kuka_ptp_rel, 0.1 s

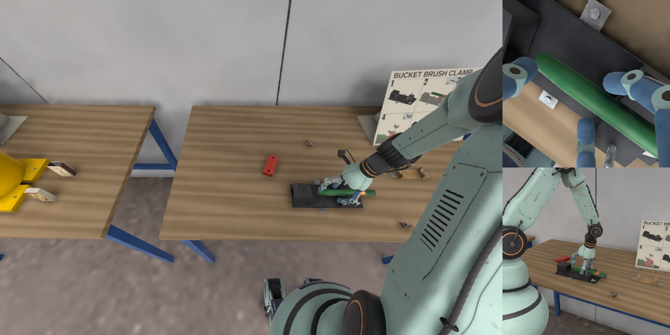R joints 25 29 120 36 38 35, 363 -93 48, 0 33 -94, -1 -94 -33, 61, tips 0 -54 146, 22 13 147, -31 18 146. Torso joints 281. Base. Camera 42 210 698, 54 0 -84, 0 -100 0

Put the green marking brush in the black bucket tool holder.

PTP_REL {A1 0.00, A2 -0.83, A3 0.05, A4 -0.57, A5 0.64, A6 0.72}
GRIP(63.9)
